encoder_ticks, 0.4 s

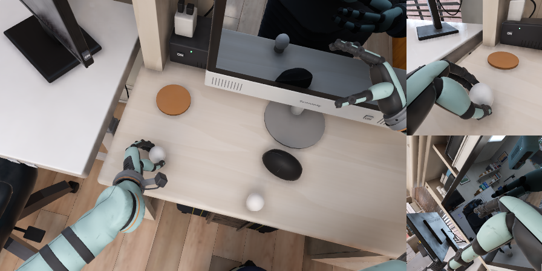R joints 3 73 51 142 63 -39 135, 468 -283 344, 54 84 5, 81 -54 24, 81, tips 13 -10 103, 18 89 104, 3 90 105. L joints 98 59 -80 113 -152 51 -75, 602 10 43, 5 -66 -75, -100 -8 1, 36, tips 13 -14 105, 18 -63 106, 4 -62 106. Torso joints 93. Camera 355 75 743, 30 -25 -92, -52 -85 6
2083,2884,2633,3663,2759,1606,3581,81,13,-10,103,18,89,104,3,90,105,3164,2718,1136,3328,315,2631,1192,36,13,-14,105,18,-63,106,4,-62,106,93

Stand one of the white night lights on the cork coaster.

2083,2884,2633,3663,2759,1606,3581,81,13,-10,103,18,89,104,3,90,105,3171,2721,1137,3330,325,2632,1186,20,14,-26,103,18,-56,104,4,-59,104,93
